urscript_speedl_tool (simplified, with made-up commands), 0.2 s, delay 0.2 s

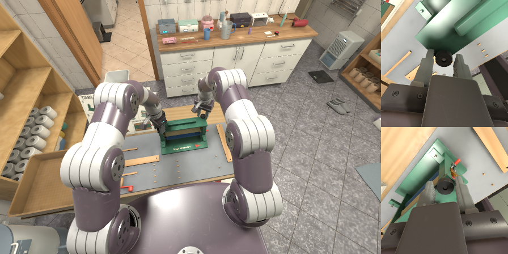R 71 721 562, 0 100 1, 91 0 -42, 37. L -166 720 469, 0 100 0, 76 0 -65, 37. Base. Camera 1811, 0 83 56, 100 0 0

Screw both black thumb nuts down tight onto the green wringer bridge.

right: speedl(in_tool([0.000, 0.000, 0.000, -0.02, 0.00, -2.06]), a=5)
right: rq_move(154)
left: speedl(in_tool([0.002, -0.001, 0.000, 0.00, 0.00, -2.07]), a=5)
left: rq_move(154)
set_base([0.000, 0.000, 0.00])
